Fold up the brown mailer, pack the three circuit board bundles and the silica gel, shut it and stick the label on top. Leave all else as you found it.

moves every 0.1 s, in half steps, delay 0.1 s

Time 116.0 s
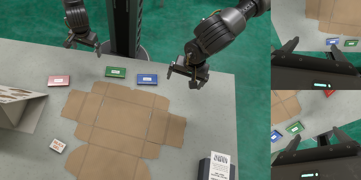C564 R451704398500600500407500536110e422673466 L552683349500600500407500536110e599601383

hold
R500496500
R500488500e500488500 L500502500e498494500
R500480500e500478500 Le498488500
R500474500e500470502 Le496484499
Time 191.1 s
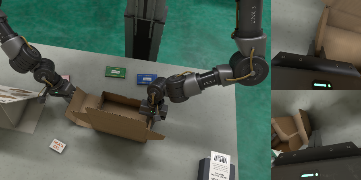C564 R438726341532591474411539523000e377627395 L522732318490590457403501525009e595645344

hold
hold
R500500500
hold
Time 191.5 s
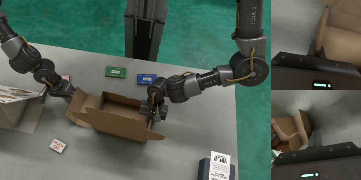C564 R438726341532591474411539523000e377627395 L522732318490590457403501525009e595645344

hold
hold
hold
hold
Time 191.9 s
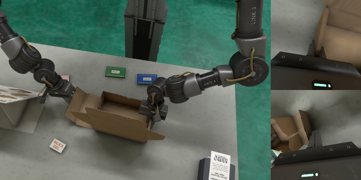C564 R438726341532591474411539523000e377627395 L522732318490590457403501525009e595645344

hold
R508506500498500490500 L500510498
R518512498495502481500 L500514498
R522522497496502482500 L500518498
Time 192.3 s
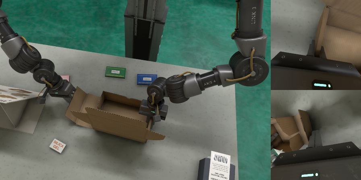C564 R439727341537589473413543523000e377628395 L522732318490590457403501525009e594645344

R523526492497500488500 L500520498
R522506491 L500522498
R524480490499500496500
R532458488499500494500e492484492
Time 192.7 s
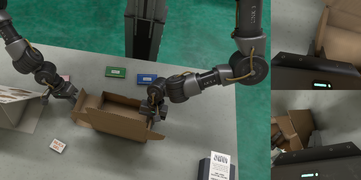C564 R443729341543586471416549523000e379631397 L522732318490590457403501525009e594645344

R536450485498500492500
R528466489
hold
R505500495
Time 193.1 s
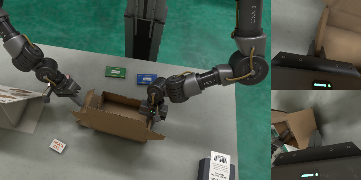C564 R448721339546584470418553522000e378628396 L522732318490590458403501525009e594645344

hold
R505500495
R517492492500500498500
R528482487499500496514
R534478486499500496500
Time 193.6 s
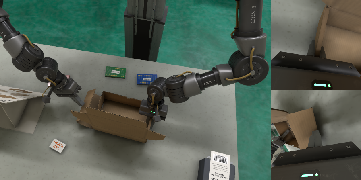C564 R449720339546583470418553522000e378628395 L522732318490590458403501525009e594645344

R534480486499500496534
R532484486
R528490487
R516496490
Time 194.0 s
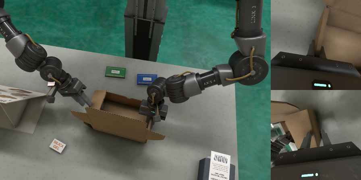C564 R456715337548582469420556522034e379628393 L522732318490590458403501525009e594645344

hold
hold
R520496489501500506528
R541494484503500512500
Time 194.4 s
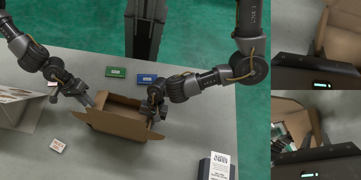C564 R458715337548582469420556521034e380629392 L522732318490590458403501525009e594645344

R553498479506500515500e542504445
R553506479506500517500e551506440
R539516482503500514500e547510456
R524526490505500511500
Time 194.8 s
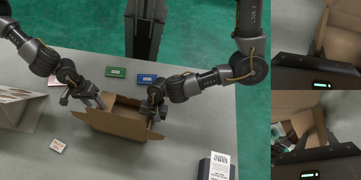C564 R467714334540587471415547523062e388630382 L522732318490590458403501525009e594645344

R511526493506500517500
R507522494508500525500
R505520495509500529500
R505520495509500531500
